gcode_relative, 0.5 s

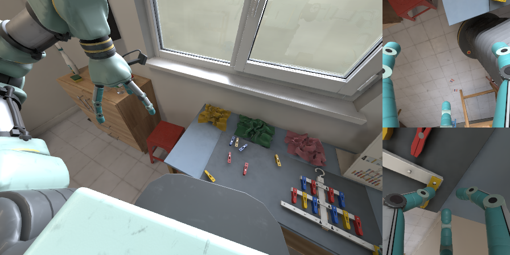R 236 -677 49, -4 -14 -99, -21 -97 14, 37, tips 0 -28 147, 22 13 146, -22 13 146. L 340 298 419, 0 0 -100, 0 -100 0, 142, tips 0 82 147, 71 -41 147, -71 -41 147. Base. Camera 98 21 680, 62 18 -76, 28 -96 0

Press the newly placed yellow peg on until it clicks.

T1 G91 G1 X-0.7 Y2.0 Z-18.4 A-1.0 B0.1 C-0.1 S39.5
T1 M100 (middle) -1.3 0.8 1.0
T2 G91 G1 X-0.7 Y3.1 Z-0.6
